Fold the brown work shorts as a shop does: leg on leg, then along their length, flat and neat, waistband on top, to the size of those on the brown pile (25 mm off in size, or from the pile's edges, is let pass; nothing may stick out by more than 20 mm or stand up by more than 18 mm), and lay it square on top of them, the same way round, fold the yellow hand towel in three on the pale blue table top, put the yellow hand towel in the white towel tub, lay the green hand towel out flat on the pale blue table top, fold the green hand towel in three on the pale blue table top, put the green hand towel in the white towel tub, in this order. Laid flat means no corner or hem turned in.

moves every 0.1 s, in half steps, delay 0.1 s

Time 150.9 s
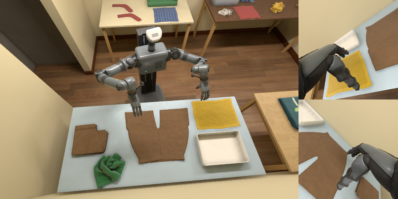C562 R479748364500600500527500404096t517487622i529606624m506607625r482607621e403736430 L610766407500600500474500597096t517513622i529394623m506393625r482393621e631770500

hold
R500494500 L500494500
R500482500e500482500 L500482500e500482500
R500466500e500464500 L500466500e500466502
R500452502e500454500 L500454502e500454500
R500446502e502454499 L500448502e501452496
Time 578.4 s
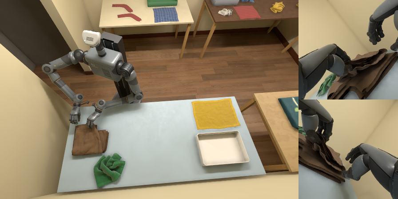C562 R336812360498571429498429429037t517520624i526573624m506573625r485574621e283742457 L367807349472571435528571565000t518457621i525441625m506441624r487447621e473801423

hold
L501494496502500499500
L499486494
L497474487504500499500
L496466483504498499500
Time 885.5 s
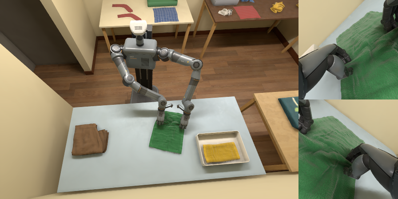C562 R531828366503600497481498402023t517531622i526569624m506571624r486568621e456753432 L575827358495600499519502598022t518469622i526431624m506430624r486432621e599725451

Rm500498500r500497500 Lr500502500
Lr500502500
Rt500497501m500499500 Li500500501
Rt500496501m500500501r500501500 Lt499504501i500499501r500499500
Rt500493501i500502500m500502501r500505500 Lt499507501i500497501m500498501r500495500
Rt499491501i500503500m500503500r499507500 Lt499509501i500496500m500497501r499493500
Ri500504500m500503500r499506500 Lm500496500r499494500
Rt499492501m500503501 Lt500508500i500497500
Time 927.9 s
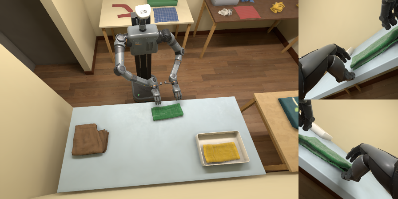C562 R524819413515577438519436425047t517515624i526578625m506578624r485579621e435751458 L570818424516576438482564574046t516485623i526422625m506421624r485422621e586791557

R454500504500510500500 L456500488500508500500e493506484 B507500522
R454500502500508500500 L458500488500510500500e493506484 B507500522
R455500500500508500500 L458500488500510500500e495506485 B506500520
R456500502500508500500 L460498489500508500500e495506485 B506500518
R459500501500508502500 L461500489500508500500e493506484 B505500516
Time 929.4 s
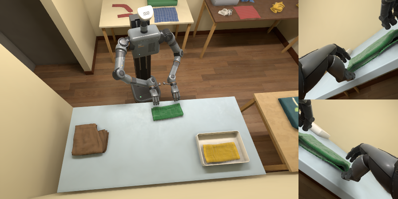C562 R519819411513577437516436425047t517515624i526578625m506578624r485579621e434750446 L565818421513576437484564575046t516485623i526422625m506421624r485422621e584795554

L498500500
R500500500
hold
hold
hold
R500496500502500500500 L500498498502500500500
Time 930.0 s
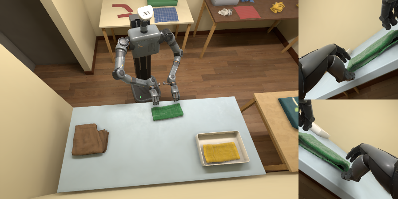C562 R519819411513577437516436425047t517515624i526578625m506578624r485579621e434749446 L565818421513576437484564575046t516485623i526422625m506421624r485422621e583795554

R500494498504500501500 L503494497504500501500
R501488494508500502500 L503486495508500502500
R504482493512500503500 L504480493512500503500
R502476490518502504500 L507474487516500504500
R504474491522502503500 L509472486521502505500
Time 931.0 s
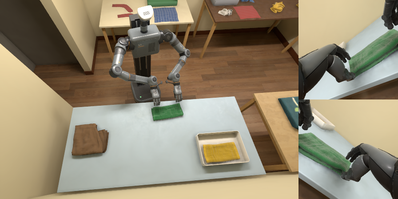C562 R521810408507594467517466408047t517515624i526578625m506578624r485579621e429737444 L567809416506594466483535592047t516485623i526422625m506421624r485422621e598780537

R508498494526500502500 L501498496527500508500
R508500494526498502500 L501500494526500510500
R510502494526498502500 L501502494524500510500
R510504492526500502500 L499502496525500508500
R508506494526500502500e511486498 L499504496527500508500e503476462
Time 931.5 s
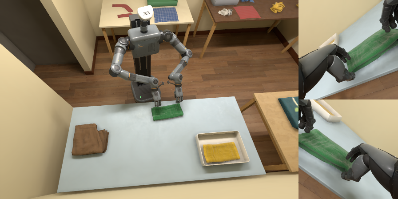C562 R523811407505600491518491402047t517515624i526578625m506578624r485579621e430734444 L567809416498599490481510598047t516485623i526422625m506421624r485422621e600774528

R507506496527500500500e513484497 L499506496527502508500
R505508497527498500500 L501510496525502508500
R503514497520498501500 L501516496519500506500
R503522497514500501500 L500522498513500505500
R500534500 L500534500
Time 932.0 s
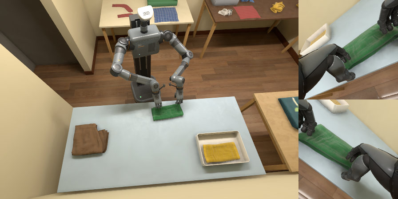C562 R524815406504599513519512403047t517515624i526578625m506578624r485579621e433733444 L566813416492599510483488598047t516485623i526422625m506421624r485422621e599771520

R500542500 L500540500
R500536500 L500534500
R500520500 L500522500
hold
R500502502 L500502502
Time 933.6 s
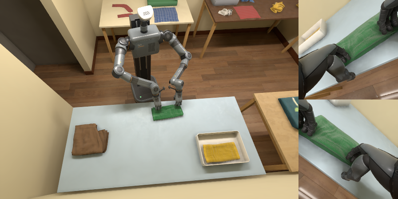C562 R524825407504599513519512403047t517515624i526578625m506578624r485579621e435739444 L566824416492599510483489598046t516485623i526422625m506422624r485422621e597775521

R500508500
R500510500m500501501 L500512502m500500501
L500514502
R500510500
L500514502504500501500
Rm500502501
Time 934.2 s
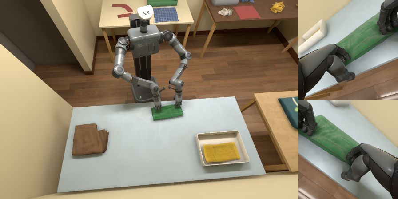C562 R524825407504599512519511402046t516515624i526578624m506578624r485578621e435740444 L566824416492599509482490598046t516485623i526422624m506422624r485422621e596775521

hold
hold
R500498500 L500500502
R500484500504500501500 L500488502506500501500m500499501r500499500
R500470498m500502501 L500474500
R500460498 L500460498504500501500
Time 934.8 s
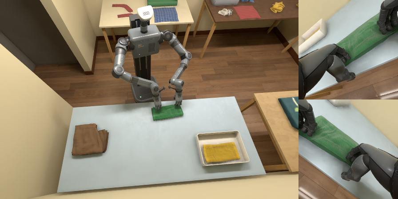C562 R524822407504599513519512403047t516515624i526578625m506579625r485579621e434738444 L566821416492599511482487598047t516485623i526422625m506421625r485421621e597774521

R500460500502500500500m500500499 L500458498
R498468500m500499499 L500466500m500501499
R499482498 L500482500r500501500
hold
hold
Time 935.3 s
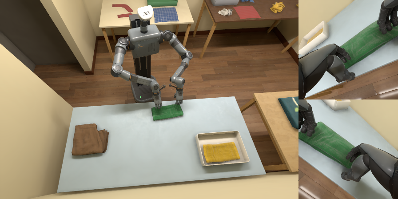C562 R524815406503599514519513403047t516515624i526578625m506579625r485579621e433734444 L566814416492599512482486598047t516485623i526422625m506422624r485421621e598772519

hold
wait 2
R499496494502500500500 L502496492
R500492484t500499500r500501500e502490500 L504492482502500500500t500501500i500499500m500499500r500499500
R499488467e506488499 L505488468
R498486454502498499500i500501500m500501500r500501500e506490499 L508486457502500500500m500498500r500498500
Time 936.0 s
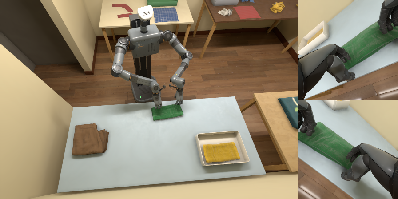C562 R524814404503599515519514403048t516515624i526578625m506579625r485579621e434733444 L567813413491599513482485597047t516485623i526421625m506421624r485421621e597770516

R497486444t500499500e511496498 L510486447m500499500r500499500
R496490437502500500500t500498500i500502500r500501500e519500498 L512490441502500500500t500502500i500499500m500499500r500499500
R497498432504500501500m500501500e527506500 L509498436
R498502428m500501500r500501500e535508500 L510504432502500500500i500499500m500499500r500499500
R496508436m500501500r500501500 L510510441i500499500r500499500
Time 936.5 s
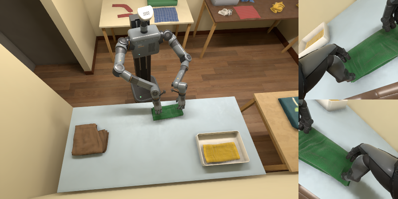C562 R523812387503598518520517404051t516513624i527580625m506580625r484580621e440733443 L569811398490598516483483597050t516487623i527420625m506420624r484420621e588765501

R497516452500500500500 L506516454
R498530475 L503532476500500498500
R500540492 L501540494
R500538500 L502536500
R500526502 L502526500
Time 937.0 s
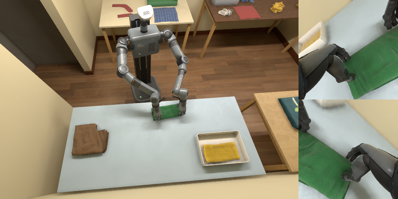C562 R523820379503598519520518404051t516513624i527580625m506581625r484581621e446739444 L571818389491598517483482597051t516487623i527419625m506419624r484419621e581764495

R500514502 L500514502
hold
hold
hold
R500502500 L500502500
R500506502 L500506502
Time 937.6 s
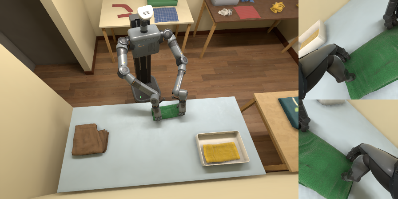C562 R523822379503598518520517404051t516513624i527580625m506581625r484581621e446741444 L571821389491598516483482597051t516487623i527419625m506419624r484419621e581765495

R501510502 L498510501
R501510502 L500512502
R500510502 L499512504
R500510502 L499512504
R500512502i500501500m500501500 L500512502
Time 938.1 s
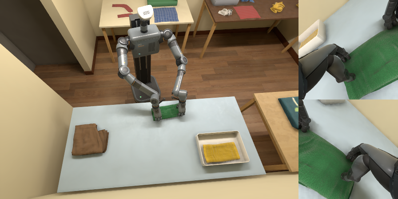C562 R523824379503598518520517404051t516513624i527580625m506580624r484581621e446742445 L570823390491598516483483597051t516487623i527419625m506419624r484419621e581766496

hold
R500508500 L500512502
R500510500i500502500 Lm500499501
L500514502
R500510500i500503501m500501501r500501500
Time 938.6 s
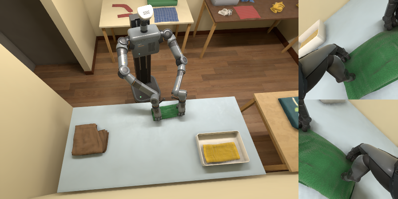C562 R523825380503598518520517403051t516513624i527580624m506581624r484581621e447742445 L570823390491599515483484597051t516487623i527419625m506419624r484419621e581766496

R500512500
hold
Ri500503500
hold
Lr500499500
R499504498m500502501 L500508502
R499492498504502501500r500501501 L500496500i500499501m500498501
R499476496 L500482500505500503500
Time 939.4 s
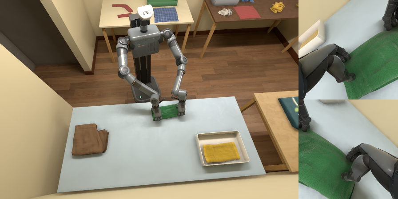C562 R523824380503598518519517403052t516513624i527582625m506581625r484582621e446742445 L570823390491598515483483597052t516487623i527419625m506419625r484418621e581766496

R499462494504500501500i500502499 L500466498m500499501
R499456496i500500499m500500499r500499500 L500458498r500501500
R499460498i500498500m500499499r500499499 L500462498i500501499m500501499
R499474498 L500476500
R500490498 L500490500
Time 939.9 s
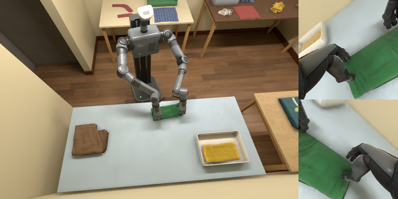C562 R523815378503598519519518404053t516513624i527581625m506582624r484581621e445738444 L570814390490598517483482597052t516487623i527419625m506419625r484419621e582763495

R500498500 L500498498
hold
hold
R499498506t501499500i500501500m500501500r500501500 L499498506t501501500i500499500m500499500r500499500
R502498511t501497500i500503500m500503500r500503500 L497496512t501503500i500497500m500497500r500497500
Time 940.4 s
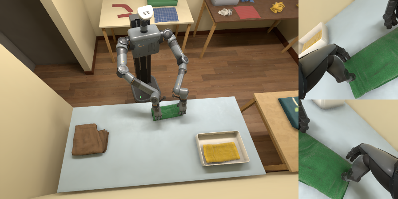C562 R523815379503598520519519404052t517512624i527581625m506582624r484581621e444737444 L570814390490598517483481597052t516487623i527419624m506419624r484419621e583763495

R503496521498502501500t500496500r500503500 L495494519498500500500t500504500i500496500m500497500r500496500
R503492530496502501500t500497500 L492492525496500499500t500502500i500498500r500498500
R504490534494500499500t500496500i500504500m500504500r500504500 L491490529496500499500t500504500i500496500m500496500r500496500
R504490536t500498500i500503500m500502500r500503500 L491488531496500499500t500502500i500498500m500498500r500498500
R502490535496500499500t500494500i501506500m500505500r499506500e482488498 L491488531496500501500t500506500i501494500m500494500r499494500
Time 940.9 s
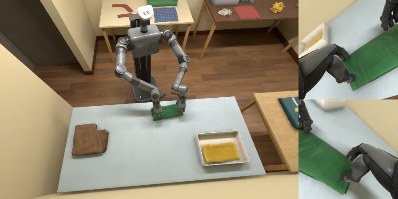C562 R524813386503599516519515403062t517508624i527586625m506586624r484586621e439735443 L569811396491599514483485597062t517492623i527414625m506414624r484414621e588766502

R504490536496500499500t500498500i500502500m500502500r500502500e482484500 L493490531496498501500t500502500i500498500m500499500r500499500
R504490534496500499500t500494500i501505500m500506500r500506500 L493492531496498499500t500506500i501494500m500494500r499494500
R503492531496500499500t500497500i500502500m500503500r500502500 L492490527496500499500t500502500i500499500m500498500r500498500
R501494523t500495500i500504500m500505500r500504500 L493492521t500505500i500496500m500495500r500495500
R502496517498500500500 L495496513498500500500
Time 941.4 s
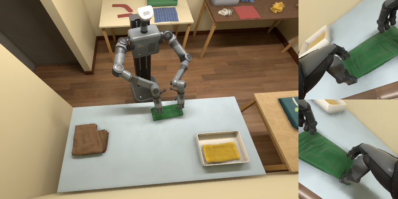C562 R525810395504599512519511402074t517501624i528591625m506592624r483592621e435733443 L567809404491599510482489598072t517498623i528409625m506408624r483408621e593769510

Rm500502500 L499498506
Ri500501500 Li500499500
hold
hold
hold
hold
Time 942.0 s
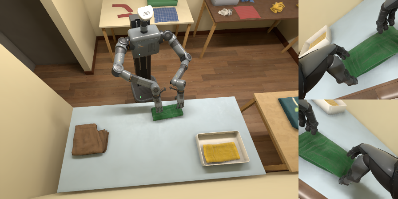C562 R525810395504599511519510402078t517499624i528594625m506594624r483594621e435733443 L566809405491599509482489598078t517500623i528407625m506406624r483406621e594770511

R494506509i500501500m500501500r500501500 L496508507t500501500i500499500m500499500r500499500
R490514518t500498500i500502500m500502500r500503500 L494516517499500498500t500502500i500498500m500498500r500498500e507504514
R486526524498498501500i500502500 L493526523i500498500m500498500
R486532524496496501500i500502500m500502500 L495532523499498498500t500502500i500498500m500498500r500498500
R491538514 L496540516499498498500
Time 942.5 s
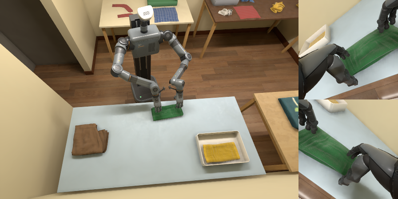C562 R522815400503599510520509402082t516497624i528596625m506596624r483596621e432735444 L565814409493599508481490598082t516503623i528404625m506404624r483404621e595772515

R497542505 L499540504
R500536500 L500536500
R500528500e508508500 L500526500
R500512500e506502499 L500514502
R500502500
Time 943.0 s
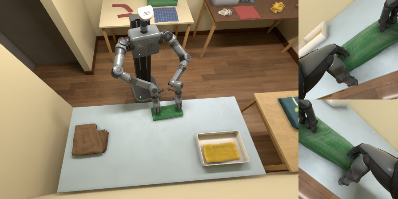C562 R522823400503599510520509402083t516497624i528597625m506597624r483596621e433739444 L565822409493599508481491598083t516503623i528404625m506403624r483403621e593775516

hold
hold
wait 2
L500500500
R500502502 L500502500
hold
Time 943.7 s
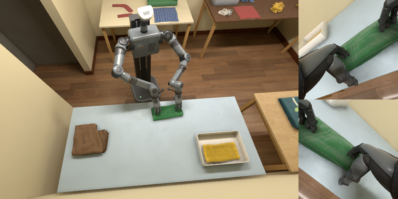C562 R522823400503599510520509402083t516497624i528597625m506597624r483596621e433739444 L565822409493599508481491598083t516503623i528404625m506403624r483403621e593775516

R500504500 L500504502
hold
R500504500 L500504500
L500504500
R500504502
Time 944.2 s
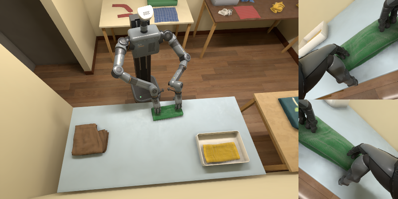C562 R522824400503599510520509402083t516497624i528597625m506597624r483596621e433740444 L565823410494600508481491598084t516503623i528404625m506403624r483403621e593775516

hold
R500504500 L500504500
hold
hold
hold
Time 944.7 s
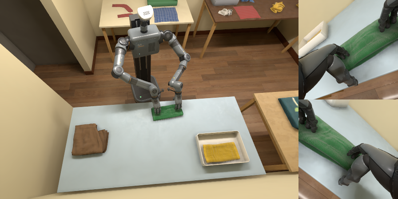C562 R522824401503600509520509402083t516497624i528597625m506597624r483596621e433740444 L565823410494600507481492598084t516503623i528404625m506403624r483403621e593775516

R501502502m500499501 Lm500501501
R501502504 L500502502
R501504506 L499504506
R500504510500502500500 L500504508502502500500r500501500
R500502516502504500500m500499500 L501502513502504500500m500501500
R499502520502504500500 L501504515502504500500
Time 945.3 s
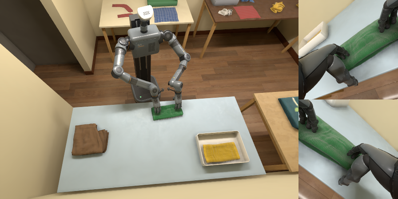C562 R522825403503600509519508402083t516497624i528597625m506597625r483597621e433740444 L565823411494600507482492598084t516503623i528403625m506403625r483403621e594775518

R499502522502504500500i500499499 L501504515502504500500
R500502525502504500500 L502504517502504500500
R501502523500506500500 L502504517502504500500m500501500
R501502523500506500500 L500502516501506502500
R499502522502504500500m500499499 L502504517
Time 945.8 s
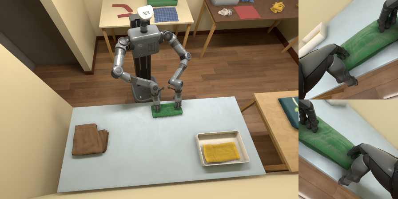C562 R522825409504600509514508401083t516497624i528596624m506597625r483597621e432741445 L565823415494600508487492599084t516503623i528403625m506403625r483404621e596775521

R499502522502504500500i500499501 L502504517500504500500
R499502522502504500500 L501502515500504500500
R501502523502504500500 L501502515502506500500i500501500
R499502520500506500500 L501504515
R500502518m500500501r500500501 L501504513502504500500
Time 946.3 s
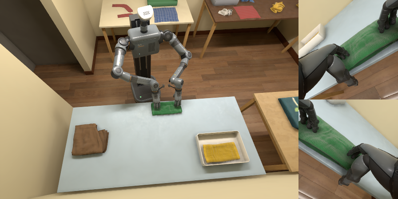C562 R522825415504600509510508401083t516497624i528596625m506596624r483597621e432742445 L565823419494600508491492599083t516503623i528404625m506403625r483404621e598775525

R501500513502502500500 L502502511
R500502508502502500500 L500502508
R501502504 Lm500501500
Ri500500501m500499500
Rr500499499 Li500500501
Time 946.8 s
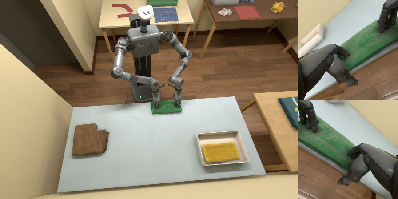C562 R522825417504600509509509401083t516497624i528596625m506597625r483597622e432743445 L565823421494600508492492599083t516503623i528404625m506403625r483404621e599775526

Ri500499500 Lm500501500r500499500
Ri500500499
R500502500m500499500
hold
R500502502500500500500m500499501 L501504502500500500500i500500499
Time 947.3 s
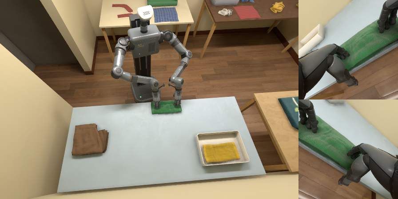C562 R522825417504600509509509401083t516497624i528596625m506597624r483596621e432743445 L565823421494600508492492599083t516503623i528404626m506403624r483403621e599775526

R500504502496500499500m500498501 L501506502498500500500r500501500
R501506504494500499500 L501506504494500501500
R501508506492500498500i500499500 L501508506492500500500t500499500i500501500
R500510508488502499500t500501500m500499500r500499500 L500510508488500499500r500501500
R500512508484502500500i500498500m500500499r500498500 L500512510484498498500
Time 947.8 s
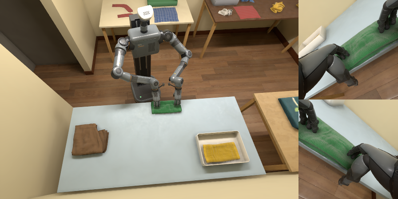C562 R522825418505600501508501400082t516497624i528596624m506596625r483596621e432744445 L565824421495600500492499600083t516503623i528404625m506403624r483404621e599777531

R500512510480502499500i500499500m500499499r500499500 L499514512480498497500t500499500i500502500m500502500r500502500
R499514512478500497500i500498500m500500499r500498500 L499516512478500499500t500498500m500501500r500504500
R499514512476500497500t500501500m500498500 L499516512478500499500t500499500m500502500r500501500
R500514510476502498500r500497501e514518503 L499516512476498498500t500499500m500501500r500503500
R502514509476502498500t500506501i500495501m500497501r501493501e520516503 L500516510476498498500t500495501i500504501m500503501r501506500
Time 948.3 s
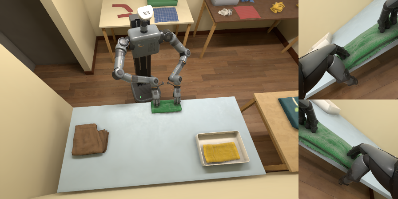C562 R522828420507598480507479402080t517499624i528595624m506596624r483595621e434750446 L565827423497598479491521597080t517501623i528405624m506404624r483405621e597783542

R502512509474502498500t500503500i500497501m500496501r500497500 L500516510476500498500t500497500i500504500m500504500r500503500
R500512508474502498500t500503500i500496500m500498500r500495500 L498516508476500497500t500496500i500503500m500502500r500504500
R499514506476500498500t500498500i500501500m500499500r500500499 L496516507476498497500t500501500i500501500r500501500
R499514506476500498500t500500499i500501500m500499500r500498500 L496514507476498498500t500499500i500502500m500501500r500503500
R501512506476502498500t500506500i500497500m500497500r500497500 L496514507474500498500t500494500i500505500m500503500r500505500
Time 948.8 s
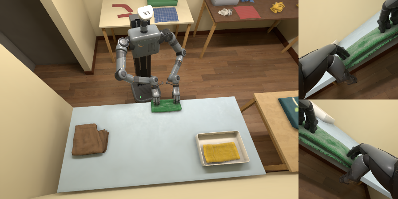C562 R522831421508590457506456410076t517501624i528593625m506594624r483591621e439756448 L565829425499590456491544590075t517498624i528407624m506406624r483409621e587792554

R501512504474502498500t500501500m500496500r500499500 L499514506474500498500t500498499i500504500m500504500r500501500
R500512502474502498500t500502500i500498500m500498500r500496500e526522510 L499514504476500498500t500498500i500503500m500502500r500504500
R500512502474502498500t500499500i500499500r500499500 L497514503476498497500t500502500m500504500r500501500
R500510502476500498500i500499500r500497500 L497514503474498496500t500500501i500503500
R499510504475500500500t500505500i500495500m500497500r500496500 L497514503474500498500t500496500i500504500m500501500r500504500
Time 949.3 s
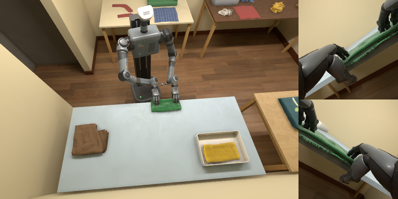C562 R522833421508577437504436423071t517504624i528591625m506592624r484589621e445762451 L565831425502576436492564576069t517495624i528410624m506409624r484411621e560804562

R500510502473502500500t500502500i500496500m500496500r500498500 L497516503476500498500t500501500i500502501m500501501r500501500
R502508500476502498500t500503500i500498500m500499500r500497500 L498516501478500497500t500501500i500503501r500503500
R501508496478500499500t500499500i500499500m500499500r500499500 L498514500478498497500t500496500i499506500m500504500r501506500
R501508494480500499500t500501500i500498500r500497500e508528518 L499510498480498497500t500499500i500503500m500503500r500501500e445496473
R499506496484500500500t500506500i500495500m500497500r500496500e502528517 L499508496484498498500t500497500m500501500r500503500e477498484
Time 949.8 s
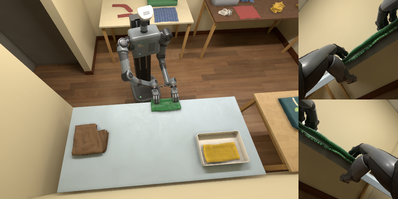C562 R522834421508561421503421439065t517507624i527588624m506589624r484586621e450770456 L565833424505561421493580560063t517492624i527413625m506411624r484414621e533805556

Rt501512499i499492500m500496500 Lt500501500m500501500r500500501e506502499
R500502498498500500500t500498500i500499500m500498500r500501500 L502504499t500499500i500502500r500503500e526504510
Rm500499500r500503500 Lt500493500i500505500m500503500r500504500e536504514
Ri500502500 Lt501488499i499508500m500504500e534502514
Rm500499501 L502506500t500503500i500501500m500502500r500499500e530502513
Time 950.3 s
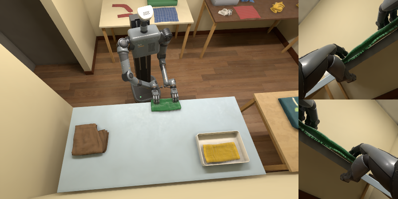C562 R522834420508557419503418443063t517508624i527587624m506587624r484587621e450772457 L565833424505557418493582557056t517486624i527414625m506412625r484415621e538806558

Rr500501501 L504506501i500499500r500498500e528500511
Lm500501500e526500510
Rm500498500 Le524500510
Rr500499500 Lm500502500e523500507
Rr500498500 Le523498507
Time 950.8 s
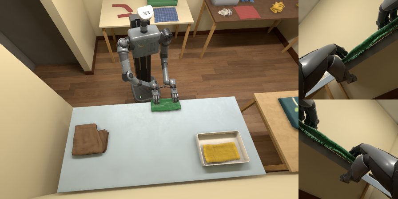C562 R522834420508557419503418443064t517507624i527587625m506587625r484588622e450772457 L565833424505557418493582557064t517493624i527412625m506412625r484412621e545806561

Ri500500501r500498499 Lm500503500e521498507
L502504499i500502500r500501501e519498506
Le519498505
R500502498500500500500i500502500r500499500 L502504499500500498500t500501500i500501500m500501500r500502500e519498505
R501502496496500501500t500504500i500499500r500495500 L500506498496500499500t500496500i500503500m500502500r501506500e522498501
